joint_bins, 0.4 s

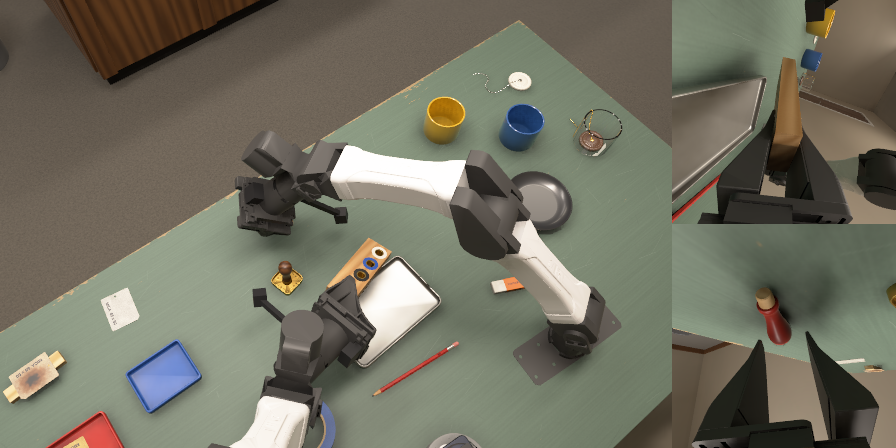R joints 35 47 64 34 77 -28, 520 41 30, 33 51 -80, -90 42 -10, 43. L joints 44 -3 156 -40 63 -99, 320 -6 90, 27 -90 -34, 13 -32 94, 18. Camera 50 205 982, 37 -26 -89, -53 -85 2

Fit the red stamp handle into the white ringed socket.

128 129 129 123 127 126 145 128 128 128 128 128 128 26
